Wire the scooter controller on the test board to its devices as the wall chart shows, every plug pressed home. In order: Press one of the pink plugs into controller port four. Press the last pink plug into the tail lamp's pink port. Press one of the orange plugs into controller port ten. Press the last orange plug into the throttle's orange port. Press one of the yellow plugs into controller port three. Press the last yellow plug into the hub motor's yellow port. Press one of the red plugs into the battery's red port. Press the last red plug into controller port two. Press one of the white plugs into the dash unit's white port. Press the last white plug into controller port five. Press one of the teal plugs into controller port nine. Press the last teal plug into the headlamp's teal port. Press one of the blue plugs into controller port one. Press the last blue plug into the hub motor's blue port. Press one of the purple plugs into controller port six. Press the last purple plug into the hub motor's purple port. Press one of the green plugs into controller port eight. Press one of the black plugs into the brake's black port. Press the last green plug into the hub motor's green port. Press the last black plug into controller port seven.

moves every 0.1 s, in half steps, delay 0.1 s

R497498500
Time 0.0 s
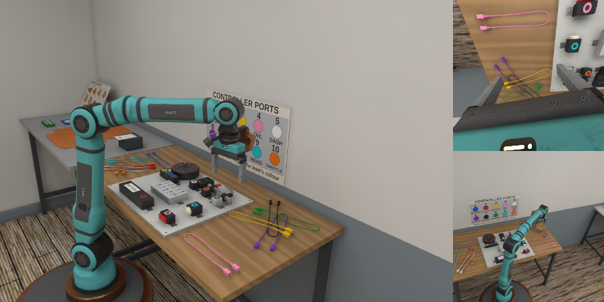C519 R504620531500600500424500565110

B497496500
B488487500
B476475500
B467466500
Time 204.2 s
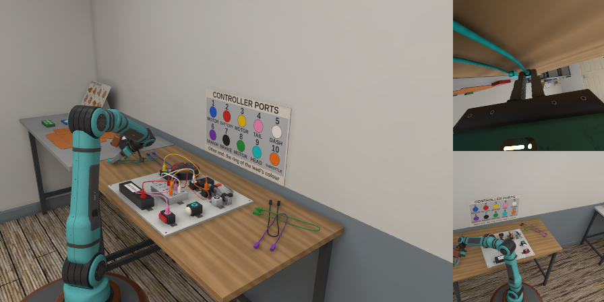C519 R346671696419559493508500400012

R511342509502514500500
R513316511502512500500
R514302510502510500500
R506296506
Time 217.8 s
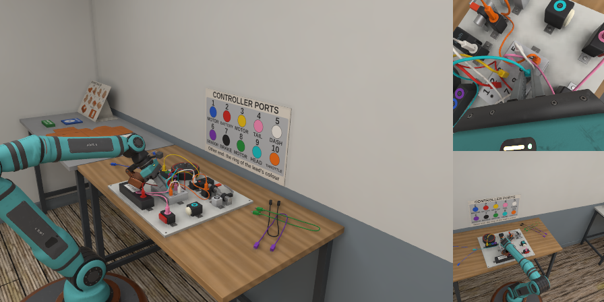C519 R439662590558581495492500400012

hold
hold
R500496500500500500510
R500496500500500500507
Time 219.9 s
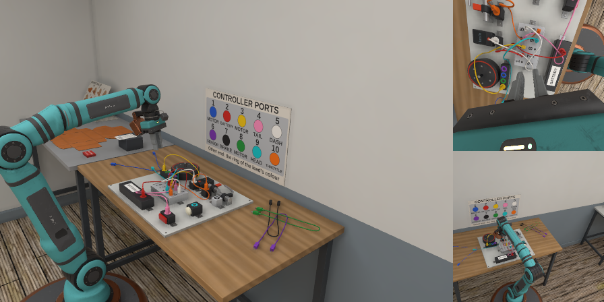C519 R427622609513599495452501412019

R441504679538552549500
R441518674541552547500
R448544659546552545500
R454574639549552542500
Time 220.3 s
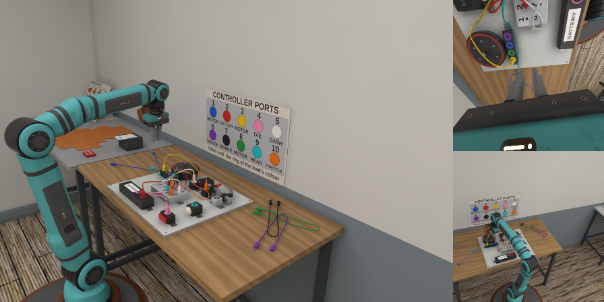C519 R418622639486598515428501430019

R463608615553552537500
R471634594554552532500
R477644579551548528500
R481642566547544523500
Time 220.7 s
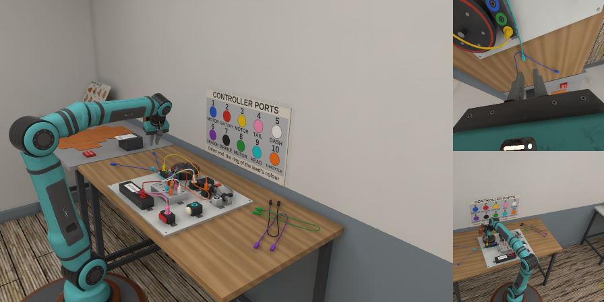C519 R412638657476587544413500451019

R485628555537536515500
R488610547528528511500
R489586539519520506500
R490568535
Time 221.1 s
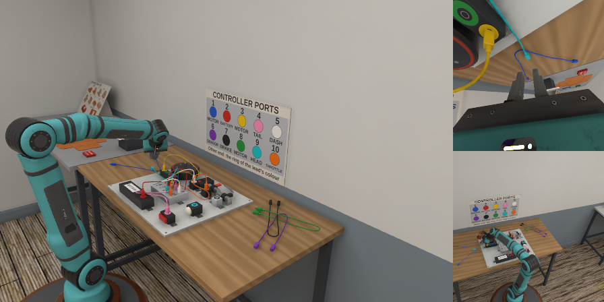C519 R410657666478574563405500468019

R491550527
R492536520
R496524513
R496514507
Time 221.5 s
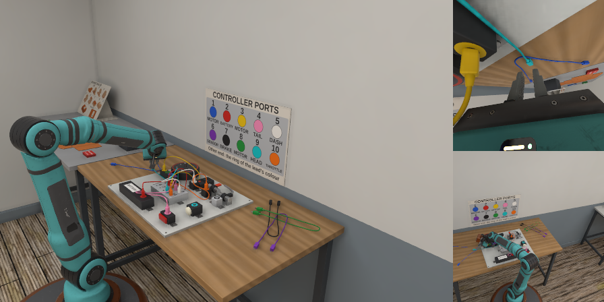C519 R408665671480572566404500471019

hold
R498502501
hold
hold
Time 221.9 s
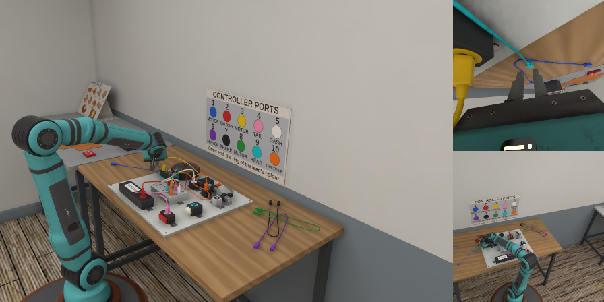C519 R408666671480572566404500471019

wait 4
R499496498
hold
hold
R498500501494494498508
R496504507489488497500
R495512517478478491500
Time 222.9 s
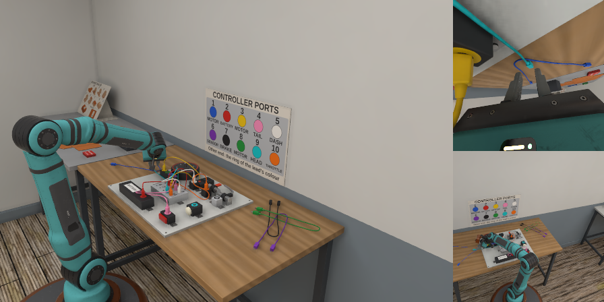C519 R408666671480573566405500470027

R491520527470470488500
R489526530469468487500
R488530530475472488500
R489532524484482493500
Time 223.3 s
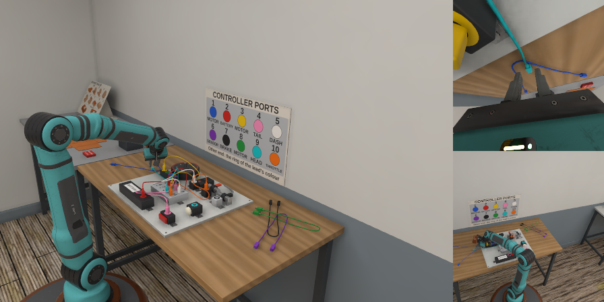C519 R407670676476583550410500456027

R488532519
R491524513
R492518510
hold
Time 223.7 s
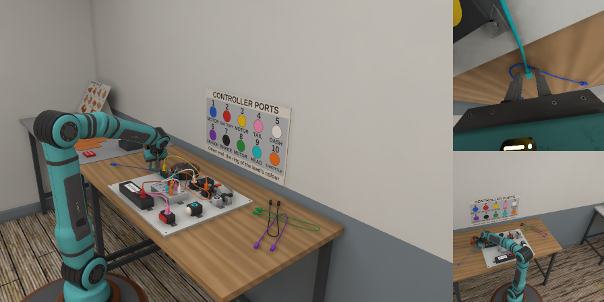C519 R405674679475585545412500452027

hold
hold
hold
R501498498500500500473
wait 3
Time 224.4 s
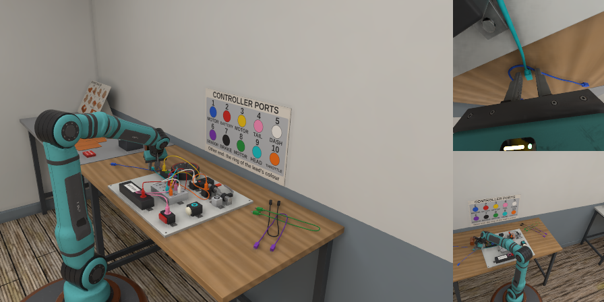C519 R405675679475585545412500452027

hold
hold
hold
R498498499
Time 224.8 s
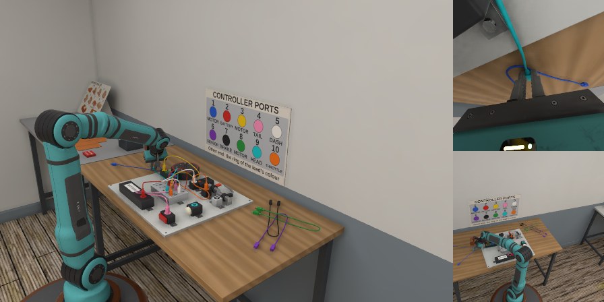C519 R405675679475586545412500452012

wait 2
R499488497
R499474497498504499500
R501446494496514498500
R503414490493526496500
R507376483487546495500
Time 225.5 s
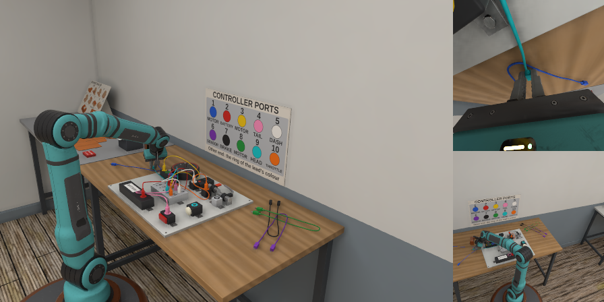C519 R405673679476586545412500453012

R509346478481564493500
R513320469476582494500
R517306461474596496500
R523298448478604499500
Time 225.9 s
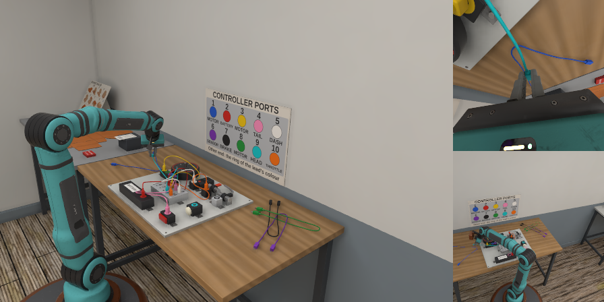C519 R406653676490590542402499479012

R528296434484610501500
R532298418490612501500
R536300405494612501500
R540306397494612502500
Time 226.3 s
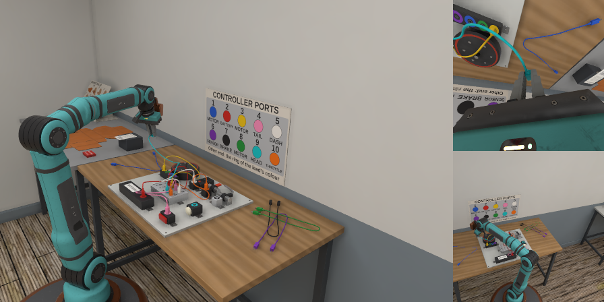C519 R411619666513594531409499540012

R544312386493612504500
R546324377492612509500
R553342366489612514500
R561378356488612523500
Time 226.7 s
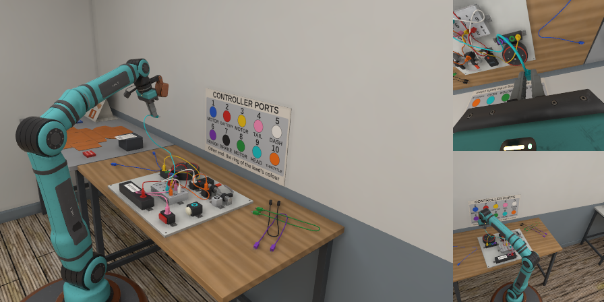C519 R417591650524595517446499584012

R570420351490610531500
R576468353493604536500
R578506361497594536500
R577532369500586536500
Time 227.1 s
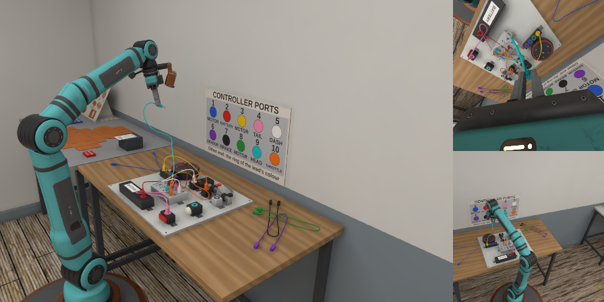C519 R426579631516599503493498600012

R575546377504576536500
R573552384510572535500
R571554391514564536500
R569556394517558534500
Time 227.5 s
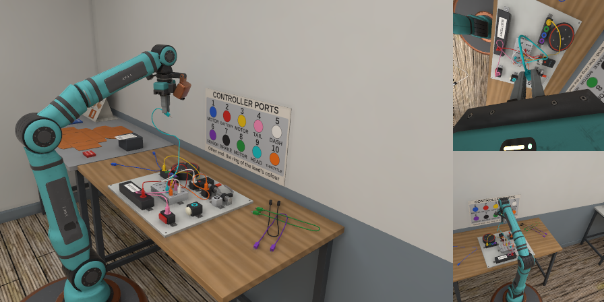C519 R438584612498600502536499593012

R566558399521552534500
R565566401523546535500
R564576406529542536500
R564588407532536538500
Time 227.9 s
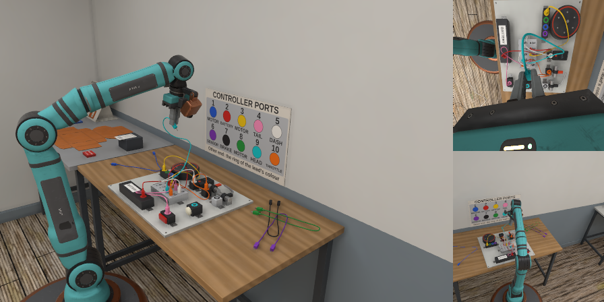C519 R449594595480597517564499577012

R564606407539532538500
R563626406543530539500
R563642405548528540500
R562654405551530539500
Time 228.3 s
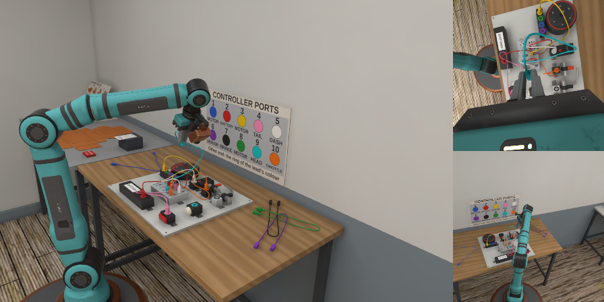C519 R458608583468587537575500566012

R558652413551532536500
R551648423545534529500
R538632441536530522500
R527618458525524513500
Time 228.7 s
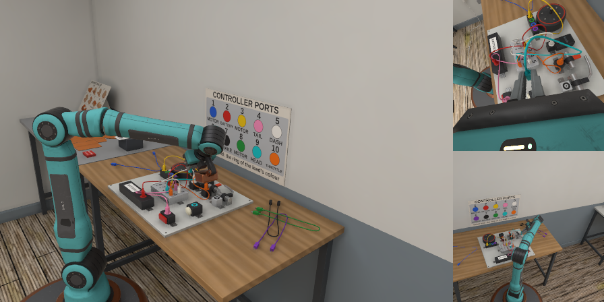C519 R467631570460566563585500553012

R514598476514516508500
R505580487507510504500
R501560494
R499546497
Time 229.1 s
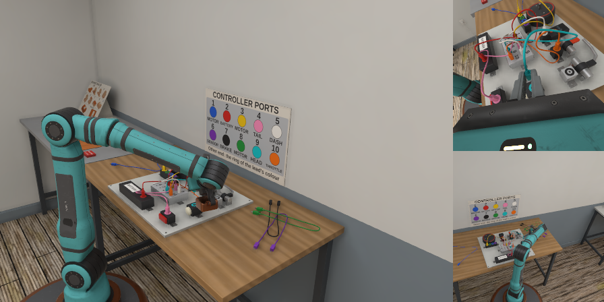C519 R471648565464556574590500544012

R498532499
R498520499
R496510500
hold
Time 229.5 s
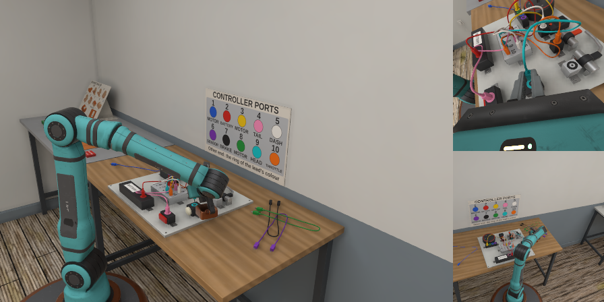C519 R471654564464556575590500543012

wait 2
R498498499
hold
R498500499
R500502496
R500506491
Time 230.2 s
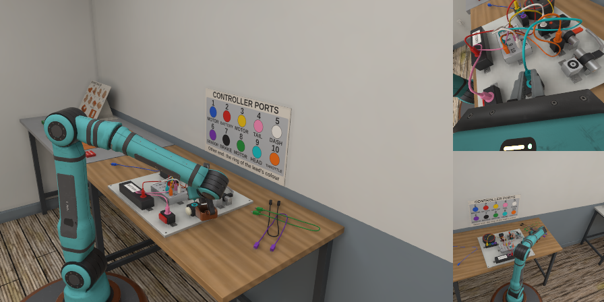C519 R471655564464556575590500543012

R500510491
R499512493
R499512497
R498510499
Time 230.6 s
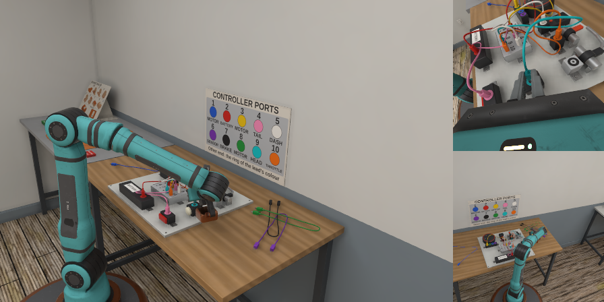C519 R471656563464556575590500543012

R498508499
hold
hold
hold
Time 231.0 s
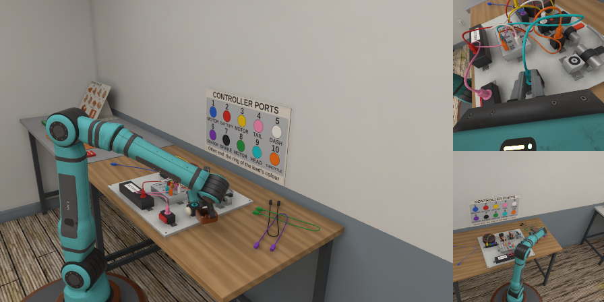C519 R471658563464555575590500543012

R499506497
R499510497
R498516499
R498518499
R498520499
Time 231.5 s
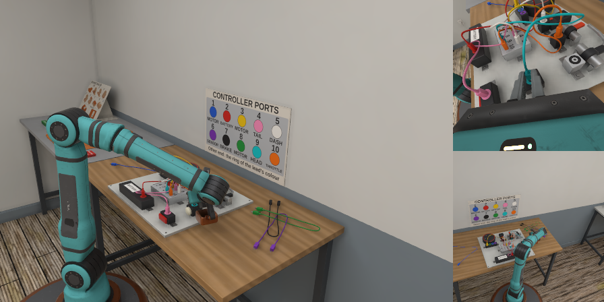C519 R471659563464555575590500543012

R500522500
hold
hold
R498510499
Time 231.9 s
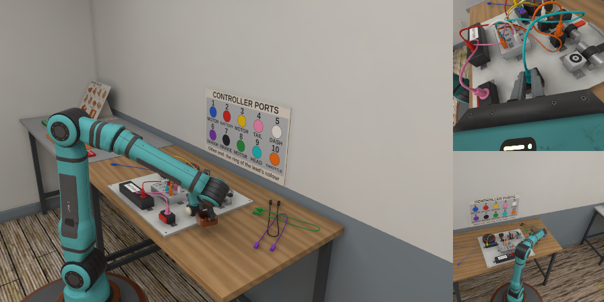C519 R471660563464554576590500543012

R498504499
R498500499
R498496499
hold
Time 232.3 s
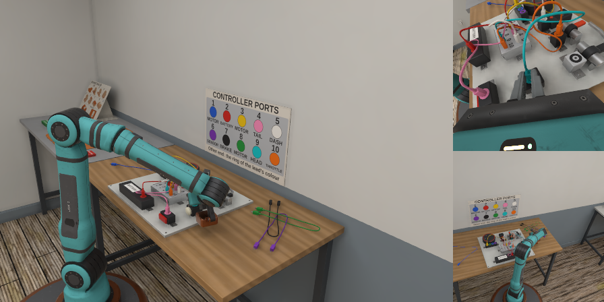C519 R471660563464555575590501543012

hold
hold
R498496499499500497510
R498496499501500498507
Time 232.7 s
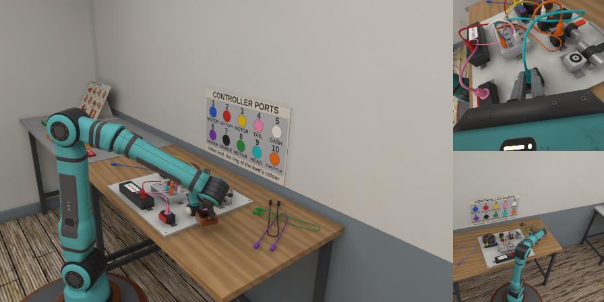C519 R471660563464556575590500543020

hold
hold
R499494497
R501484494
R504466486496498498500
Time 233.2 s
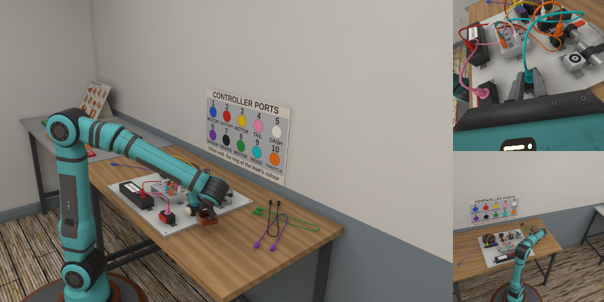C519 R472660563464555575590500543019

R508442477495496497500
R509414471486488493500
R511388468477478487500
R506370474466464479500
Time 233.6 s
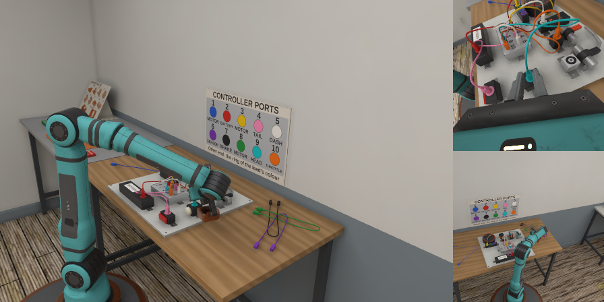C519 R473651560463559572589500546019

R500360484457454470500
R485364505452446462500
R469378525452442457500
R453404550453440453500
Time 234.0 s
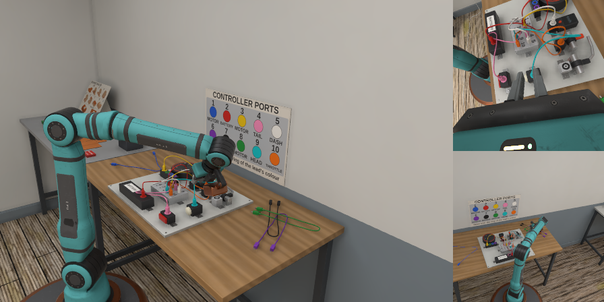C519 R473631558460578548576499565019

R436432569457440449500
R426458584463440447500
R420476593468442446500
R419488596475444447500
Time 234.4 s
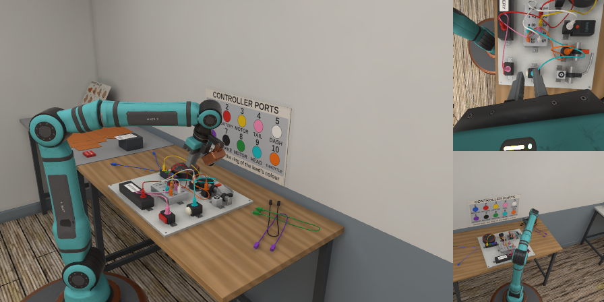C519 R465621568472595517551500586019

R417494598482442451500
R416498600487438453500
R413498606493430458500
R409500612498420461500
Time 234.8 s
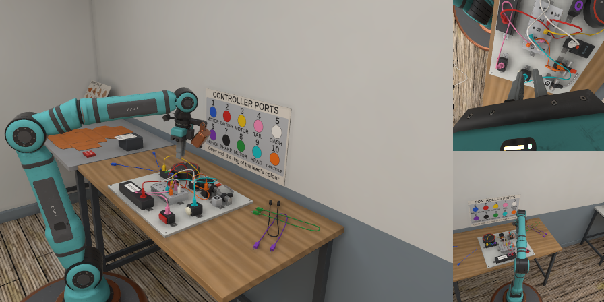C519 R452620583495600501522501597019

R404500619502410467500
R397500626508400469500
R392500631511394472500
R386498638515388474500
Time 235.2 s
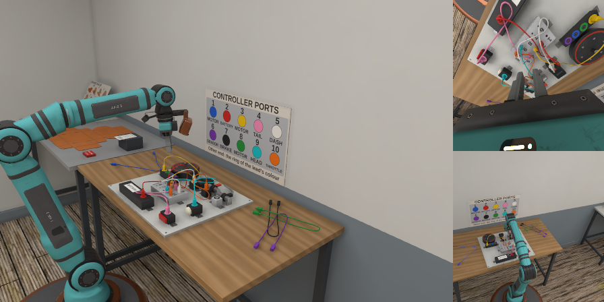C519 R440620598511599501483501599019

R384500643519386475500
R381498646524384478500
R378502647527382482500
R379508644529382487500
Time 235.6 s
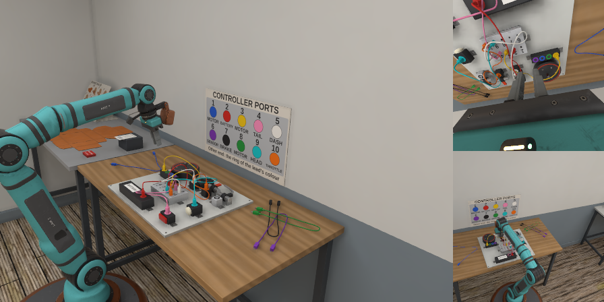C519 R424620620520596518431501572019

R380520643531382491500
R384540639534382495500
R387560634533382499500
R391578629533382504500
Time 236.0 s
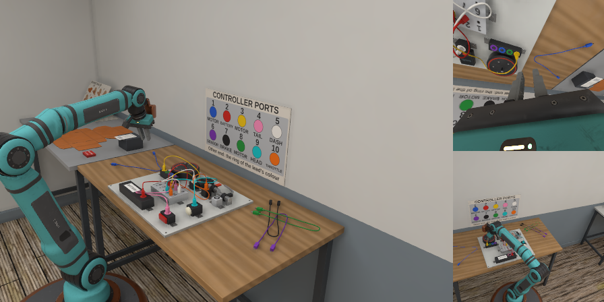C519 R406623641508591540402501519019

R394590624532382509500
R397600621532382516500
R398604619530382521500
R400602617527384523500
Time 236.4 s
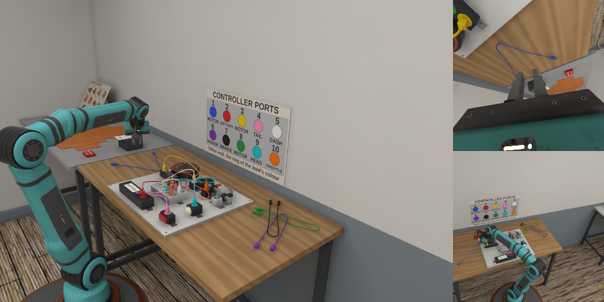C519 R390635660478584549409500459019

R401598614524386525500
R405590608518394527500
R411582596514404527500
R419572579510422524500
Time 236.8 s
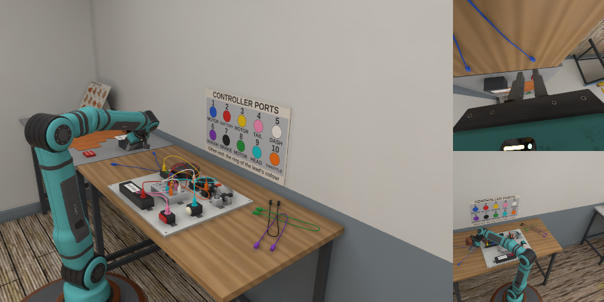C519 R375650677443575535448500415019

R430564560506442519500
R445554539502464514500
R456546523
R469536510
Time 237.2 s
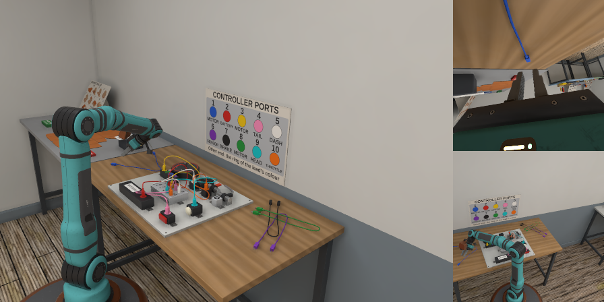C519 R363661688427567514481500402019

R476526504
R484518501
R490512500
hold
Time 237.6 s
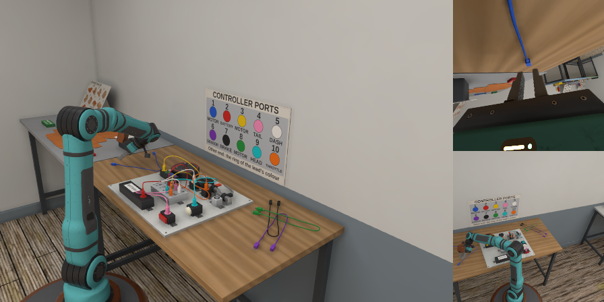C519 R359666690425566511485500401019

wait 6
R502496498
hold
hold
hold
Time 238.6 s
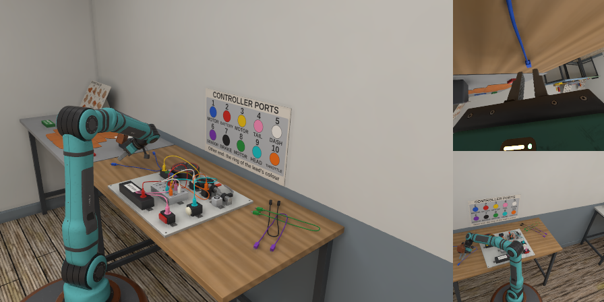C519 R359667690425566512484500401019

R494504499500500500508
R484512499500502500500
R472524500
R462532502502504500500
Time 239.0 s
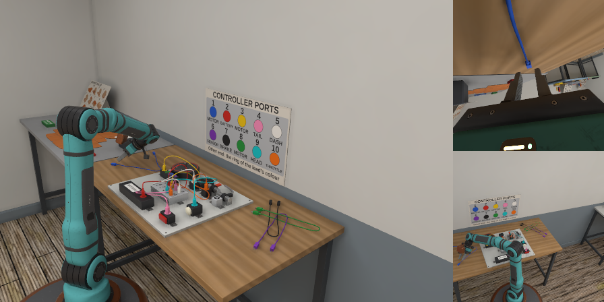C519 R357669690426566512484500401027

R460534502
R464532504
R472522503
R480516501500500500500
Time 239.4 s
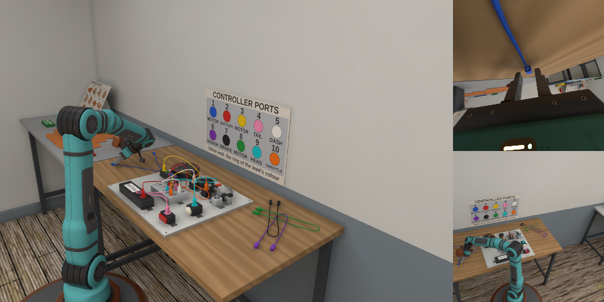C519 R352673691426566513483500402027

hold
hold
hold
hold
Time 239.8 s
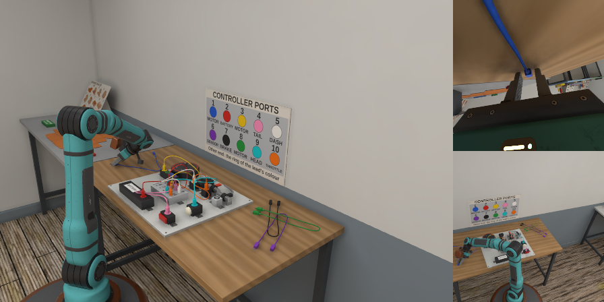C519 R350675691426566513483500402027

R500498498500500500473
hold
hold
hold
hold
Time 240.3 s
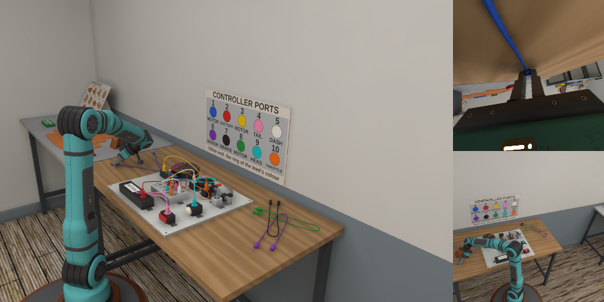C519 R350675691426566513483500402012

hold
R501488496
R501476496500500498500
R508452490499500492500
R515432483497498482500
R535416466495498468500
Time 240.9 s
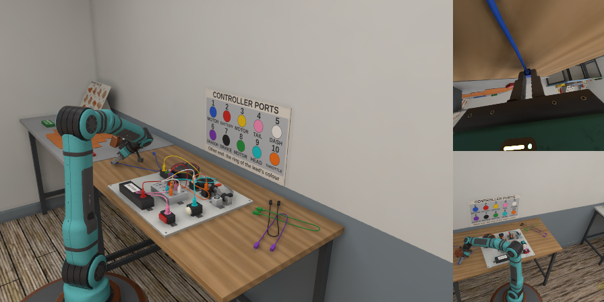C519 R350672691427567513483500401012

R554412448494496454500
R578424424492496442500
R600440405491496433500
R616452391489496429500
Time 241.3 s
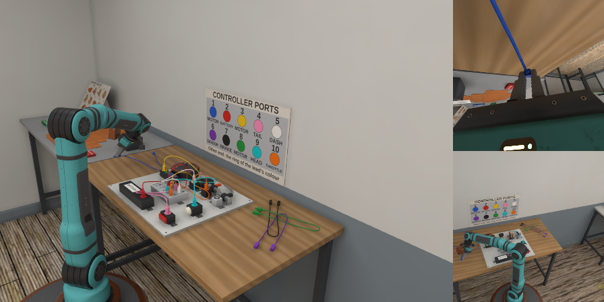C519 R358660683444582509485500401012

R628456384489498425500
R628446382489498423500
R627432383489496423500
R624416386489496423500
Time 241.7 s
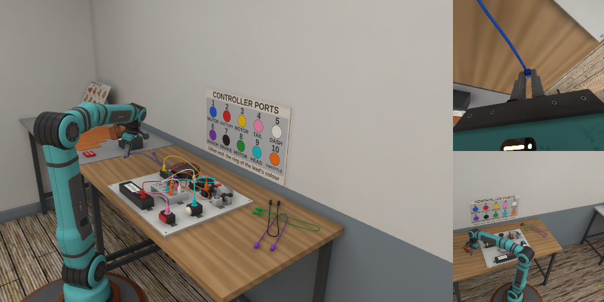C519 R377653667478597504486501401012

R620404389490496423500
R621402390490496423500
R622406389491496423500
R626422383489496423500
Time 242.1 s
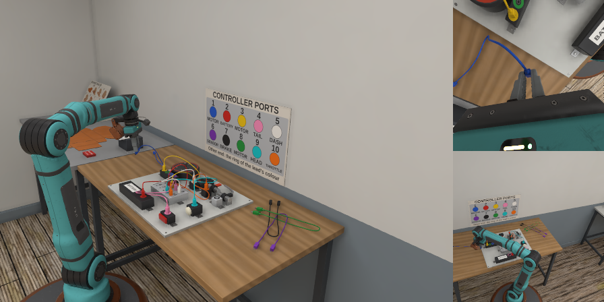C519 R395640650516599499489501401012

R628440380490498425500
R630462377493498430500
R629486377494498438500
R620516384496498452500
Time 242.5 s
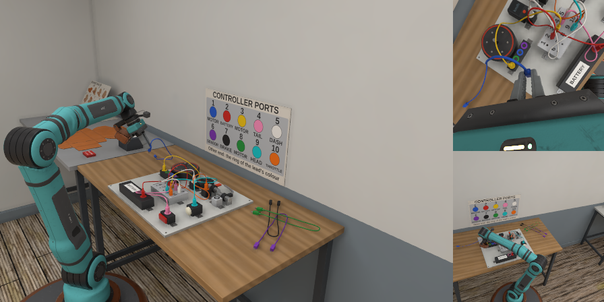C519 R414631633551586496491501400012

R605544398495498466500
R583572418
R559592441
R537598463
